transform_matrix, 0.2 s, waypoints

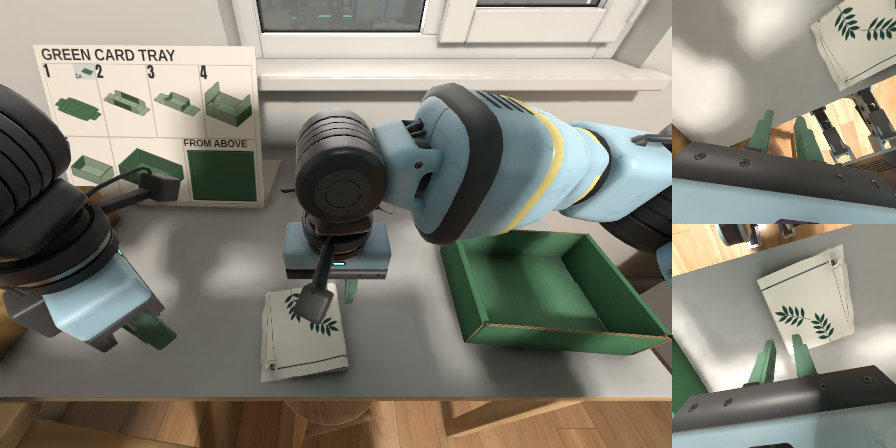R 420 0 829, 0 1 -100, 0 100 1, 24. L 357 201 873, -1 0 -100, -64 -77 1, 30. Base. Head 0 46. Camera 241 0 1152, 70 0 -72, 0 -100 0
right matrix: -1.000 0.000 0.003 0.420 0.000 1.000 0.008 0.000 -0.003 0.008 -1.000 0.829; gripper: 0.024
left matrix: 0.771 -0.637 -0.007 0.357 -0.637 -0.771 -0.004 0.201 -0.003 0.007 -1.000 0.873; gripper: 0.030
base: 0.000 0.000 0.000
head: -0.001 0.799

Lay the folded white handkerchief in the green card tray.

right matrix: -0.995 -0.097 0.003 0.405 -0.097 0.995 0.018 0.000 -0.004 0.018 -1.000 0.821; gripper: 0.021
left matrix: 0.771 -0.637 -0.008 0.357 -0.637 -0.771 -0.003 0.202 -0.004 0.008 -1.000 0.873
